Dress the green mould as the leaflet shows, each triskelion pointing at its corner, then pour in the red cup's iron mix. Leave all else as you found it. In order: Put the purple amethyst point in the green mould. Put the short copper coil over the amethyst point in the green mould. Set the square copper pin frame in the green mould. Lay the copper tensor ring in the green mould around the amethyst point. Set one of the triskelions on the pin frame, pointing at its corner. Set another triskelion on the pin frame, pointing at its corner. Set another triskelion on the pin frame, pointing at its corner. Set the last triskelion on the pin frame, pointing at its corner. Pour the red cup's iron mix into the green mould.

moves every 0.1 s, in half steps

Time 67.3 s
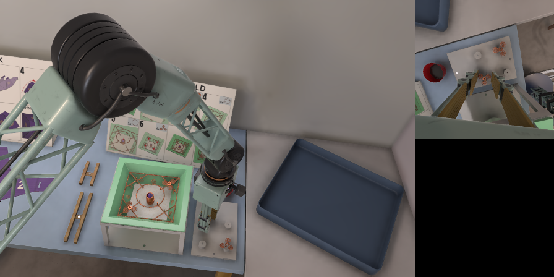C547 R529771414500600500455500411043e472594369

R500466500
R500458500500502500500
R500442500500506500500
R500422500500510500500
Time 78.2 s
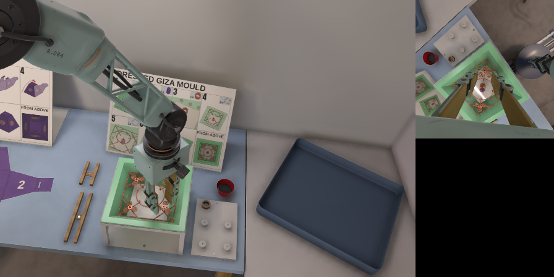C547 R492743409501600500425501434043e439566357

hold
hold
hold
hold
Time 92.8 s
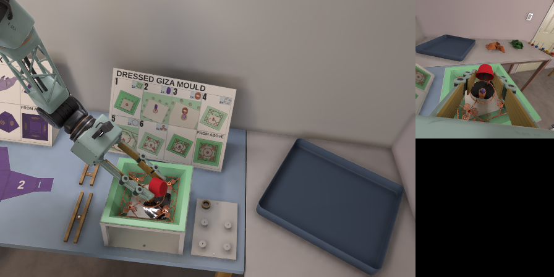C547 R484739420580547463459500409055e405590408

hold
R501500499503500506500
R506498497506500514500
R508496494511502524500
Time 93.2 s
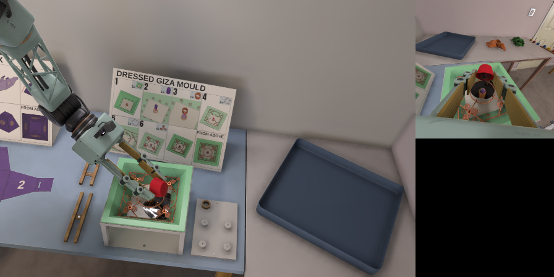C547 R484739420578551464459500409055e406587406

R510496495514502532500
R511494494516500536500
R511494494517500537500
R511498494520500537500
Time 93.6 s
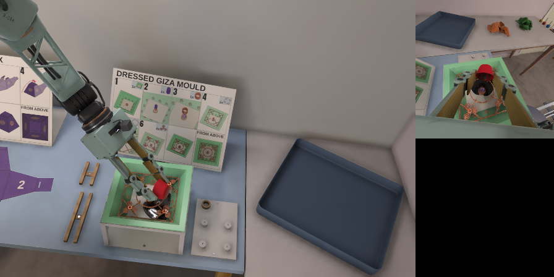C547 R486738419562573471458499409055e412576390

R512498495520500537500
R512498495517500537500
R512498495517500537500
R512496495517500537500
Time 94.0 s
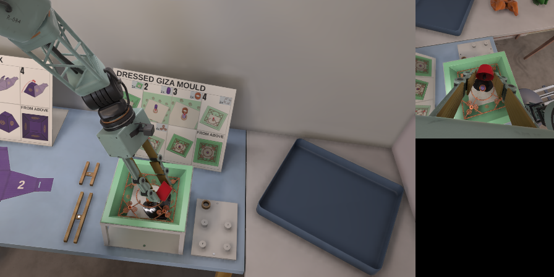C547 R489738418541589480458499409055e419568375

R512492492517500537500
R512492495519500536500
R514492496517500535500
R526486504517500535500
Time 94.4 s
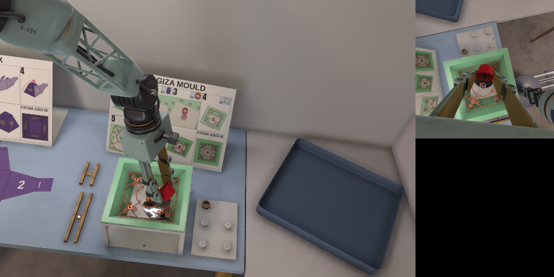C547 R492735417518598492458500409055e428565363

R539480516517500535500
R564486534516500536500
R583496548516500536500
R595506556516500536500
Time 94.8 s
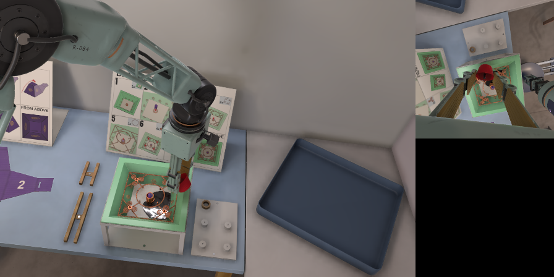C547 R506733425493600502458499409055e444570360

R592510553517500535500
R586520551519500533500
R582534547519500533500
R570546542517502532500
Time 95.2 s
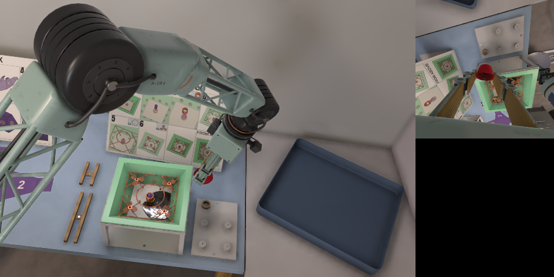C547 R524736435469594512459498409055e468588366

R560556535517502529500
R551566533517502529500
R547572529517502529500
R542576528516502528500
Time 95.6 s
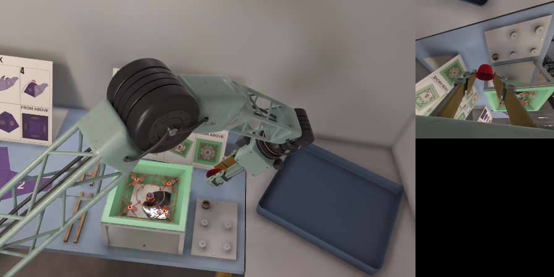C547 R535749442451585520459498409055e490612370

R538574524515502525500
R537572522515502525500
R535570521514502523500
R535570521512502522500
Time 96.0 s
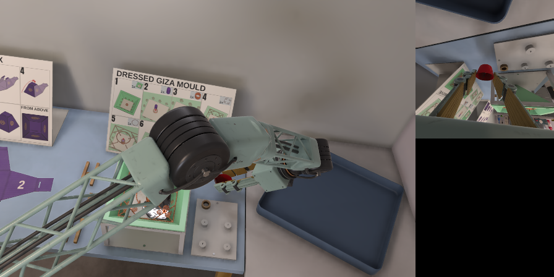C547 R544763447437573527459499409055e507639372

R526562518511502521500
R515552511
R500536503
R494520500
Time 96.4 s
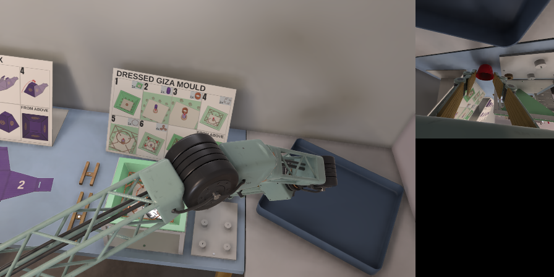C547 R547771449432567530459499409055e514658373

R499516499
R500510500500502500500
hold
hold
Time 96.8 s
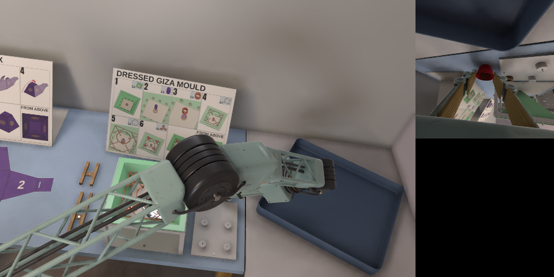C547 R546773449432567531458500409055e514658372

hold
R499502499500500500519
hold
hold
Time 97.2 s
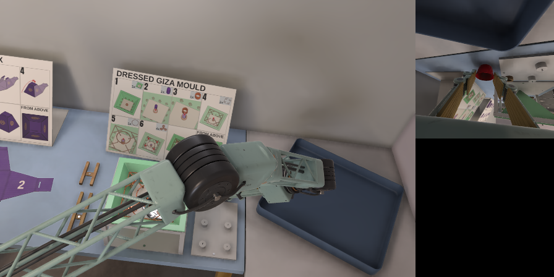C547 R546774449432567531458500409061e514658372

hold
hold
hold
R501494501
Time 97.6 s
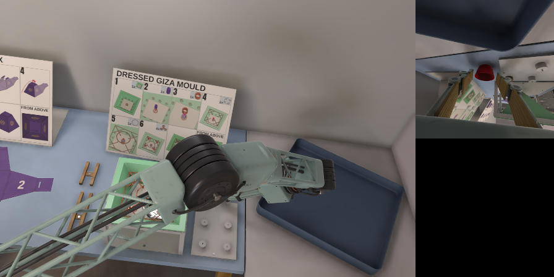C547 R546774449432567531458500409074e514658372

R506482500
R510470495
R515458492500500497500
R518444492495500490500
